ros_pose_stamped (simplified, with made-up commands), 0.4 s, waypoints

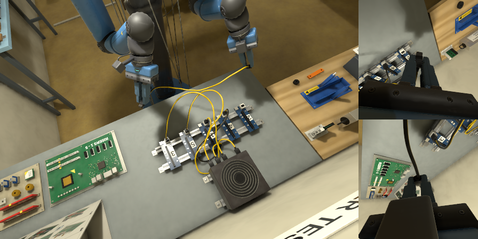R 405 -185 243, 43 -34 -83, 73 67 11, 15. L 418 242 208, 44 24 -87, 51 72 46, 15. Base. Camera 762 -170 777, -39 11 -91, 41 91 -7
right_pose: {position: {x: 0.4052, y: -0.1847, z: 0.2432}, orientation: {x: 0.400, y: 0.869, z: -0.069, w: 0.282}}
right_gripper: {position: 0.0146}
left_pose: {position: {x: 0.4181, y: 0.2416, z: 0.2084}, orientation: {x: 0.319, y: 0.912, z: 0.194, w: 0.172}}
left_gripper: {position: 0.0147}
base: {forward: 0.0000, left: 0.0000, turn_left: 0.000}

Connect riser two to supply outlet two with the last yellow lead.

right_pose: {position: {x: 0.4872, y: -0.1012, z: 0.2432}, orientation: {x: 0.292, y: 0.921, z: -0.055, w: 0.251}}
right_gripper: {position: 0.0000}
left_pose: {position: {x: 0.4818, y: 0.2126, z: 0.1484}, orientation: {x: 0.131, y: 0.935, z: 0.089, w: 0.318}}
left_gripper: {position: 0.0000}
base: {forward: -0.0004, left: 0.0000, turn_left: 0.000}
